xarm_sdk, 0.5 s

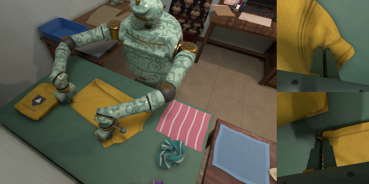R 600 -277 774, 1 0 -100, -100 8 -1, 4. L 660 65 774, 0 0 -100, 100 -8 0, 4. Base. Camera 887 336 1541, -57 -29 -77, -49 87 3
right.set_servo_cartesian([599.8, -277.2, 774.2, -179.6, 0.1, -94.5])
right.set_gripper_position(31)
left.set_servo_cartesian([659.5, 65.4, 774.3, 179.7, -0.1, 85.7])
left.set_gripper_position(32)
base.move(0.0, 0.0, 0.0)

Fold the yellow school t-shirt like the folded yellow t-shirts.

right.set_servo_cartesian([596.9, -277.7, 776.0, -179.6, -0.4, -94.3])
right.set_gripper_position(0)
left.set_servo_cartesian([657.2, 65.7, 778.6, 179.8, 0.0, 85.7])
left.set_gripper_position(0)
base.move(-0.1, 0.0, 0.0)
